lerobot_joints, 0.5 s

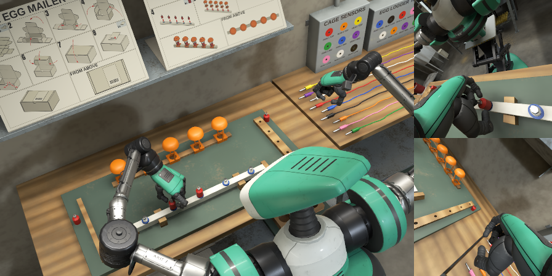R joints 117 84 -71 99 102 -80 -8, 531 -397 182, 0 1 -100, 90 43 1, 10, tips 17 30 106, 18 65 108, 6 44 74, -10 40 66, -21 39 60. L joints 128 46 -108 84 138 -101 -109, 503 206 71, 1 1 -100, 84 55 1, 17, tips 18 -25 107, 18 -69 108, 6 -44 74, -10 -39 64, -21 -39 59. Torso joints 110. Base. Camera -423 447 1306, 65 -27 -71, -46 -88 -9
{"right_j1.pos": 117.0, "right_j2.pos": 84.4, "right_j3.pos": -71.2, "right_j4.pos": 98.9, "right_j5.pos": 101.7, "right_j6.pos": -79.8, "right_j7.pos": -8.2, "right_grip.pos": 10, "right_thumb_x.pos": 17.2, "right_thumb_y.pos": 29.6, "right_thumb_z.pos": 106.0, "right_index_x.pos": 17.7, "right_index_y.pos": 64.6, "right_index_z.pos": 107.5, "right_middle_x.pos": 6.5, "right_middle_y.pos": 43.6, "right_middle_z.pos": 73.7, "right_ring_x.pos": -9.7, "right_ring_y.pos": 40.3, "right_ring_z.pos": 66.0, "right_little_x.pos": -20.9, "right_little_y.pos": 38.8, "right_little_z.pos": 59.8, "left_j1.pos": 127.7, "left_j2.pos": 46.5, "left_j3.pos": -107.9, "left_j4.pos": 83.8, "left_j5.pos": 137.5, "left_j6.pos": -101.2, "left_j7.pos": -108.9, "left_grip.pos": 17, "left_thumb_x.pos": 17.5, "left_thumb_y.pos": -24.6, "left_thumb_z.pos": 106.8, "left_index_x.pos": 17.5, "left_index_y.pos": -68.7, "left_index_z.pos": 107.9, "left_middle_x.pos": 6.1, "left_middle_y.pos": -43.5, "left_middle_z.pos": 73.6, "left_ring_x.pos": -9.6, "left_ring_y.pos": -39.2, "left_ring_z.pos": 64.3, "left_little_x.pos": -21.1, "left_little_y.pos": -39.1, "left_little_z.pos": 59.1, "t1.pos": 110.2, "forward.pos": 0.0, "left.pos": 0.0, "turn_left.pos": 0.0}

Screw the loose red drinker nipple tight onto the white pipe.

{"right_j1.pos": 116.8, "right_j2.pos": 84.4, "right_j3.pos": -71.3, "right_j4.pos": 98.9, "right_j5.pos": 101.6, "right_j6.pos": -79.6, "right_j7.pos": -8.3, "right_grip.pos": 10, "right_thumb_x.pos": 17.2, "right_thumb_y.pos": 29.5, "right_thumb_z.pos": 106.1, "right_index_x.pos": 18.2, "right_index_y.pos": 63.8, "right_index_z.pos": 107.5, "right_middle_x.pos": 6.5, "right_middle_y.pos": 43.7, "right_middle_z.pos": 73.5, "right_ring_x.pos": -9.7, "right_ring_y.pos": 40.2, "right_ring_z.pos": 65.2, "right_little_x.pos": -20.7, "right_little_y.pos": 38.7, "right_little_z.pos": 59.8, "left_j1.pos": 135.8, "left_j2.pos": 69.1, "left_j3.pos": -112.4, "left_j4.pos": 107.3, "left_j5.pos": 126.6, "left_j6.pos": -65.0, "left_j7.pos": -49.7, "left_grip.pos": 17, "left_thumb_x.pos": 17.5, "left_thumb_y.pos": -24.7, "left_thumb_z.pos": 106.8, "left_index_x.pos": 17.5, "left_index_y.pos": -68.9, "left_index_z.pos": 107.9, "left_middle_x.pos": 6.2, "left_middle_y.pos": -43.2, "left_middle_z.pos": 74.6, "left_ring_x.pos": -9.6, "left_ring_y.pos": -40.2, "left_ring_z.pos": 65.3, "left_little_x.pos": -20.6, "left_little_y.pos": -39.5, "left_little_z.pos": 59.6, "t1.pos": 111.1, "forward.pos": 0.0, "left.pos": 0.0, "turn_left.pos": 0.0}
